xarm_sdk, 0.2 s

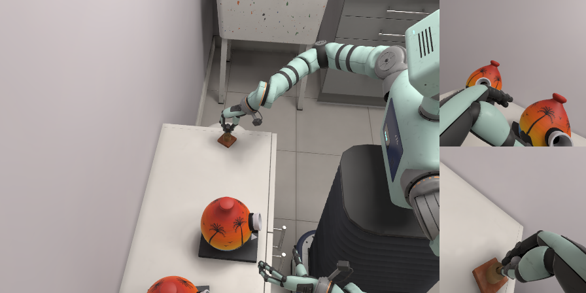R 543 -217 59, 8 9 -99, 98 -18 6, 0, tips 14 35 105, 20 46 105, 5 47 106. L 373 282 148, 50 -83 -26, -87 -48 -11, 81, tips 13 10 103, 18 -89 104, 3 -89 105. Base. Camera 476 755 1188, 6 -62 -78, -100 -10 0
right.set_servo_cartesian([542.9, -217.2, 59.0, 176.5, -6.1, 79.8])
right.set_gripper_position(0)
right.move_thumb(14.0, 35.5, 105.0)
right.move_index(20.2, 46.1, 105.3)
right.move_middle(5.1, 46.6, 105.6)
left.set_servo_cartesian([372.9, 282.0, 147.9, -156.5, -73.6, -83.4])
left.set_gripper_position(850)
left.move_thumb(12.7, 10.3, 103.3)
left.move_index(17.8, -89.0, 104.3)
left.move_middle(3.4, -89.5, 105.3)
base.move(0.0, 0.0, 0.0)

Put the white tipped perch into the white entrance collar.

right.set_servo_cartesian([543.0, -217.6, 67.4, 176.4, -6.1, 79.8])
right.move_thumb(13.4, 42.0, 102.9)
right.move_index(19.7, 43.6, 104.4)
right.move_middle(5.1, 42.7, 103.8)
left.set_servo_cartesian([373.0, 281.9, 147.7, -156.5, -73.6, -83.4])
